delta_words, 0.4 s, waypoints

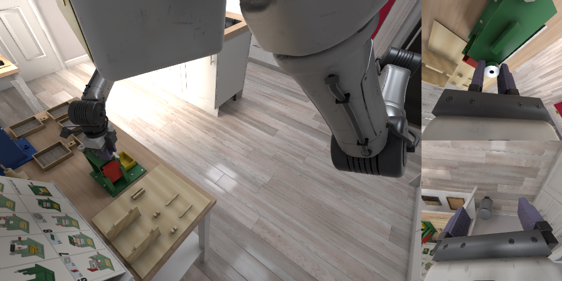R 476 407 518, -2 100 7, 91 4 -41, 94. L -344 558 472, 0 100 0, 15 0 99, 27. Base. Camera 721, 2 72 69, 100 -3 0

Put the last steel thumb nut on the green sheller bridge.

R right 0 tipaway 0 L down 2 near 1 cw 54 close 27 B500500500
